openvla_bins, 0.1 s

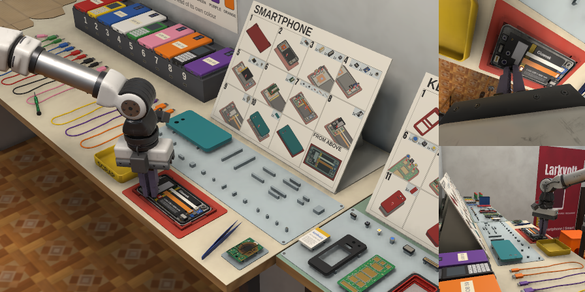R -144 92 1531, 7 82 57, 97 6 -22, 7. Camera 949, -5 -83 -56

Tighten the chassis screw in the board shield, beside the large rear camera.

129 128 128 126 94 105 19
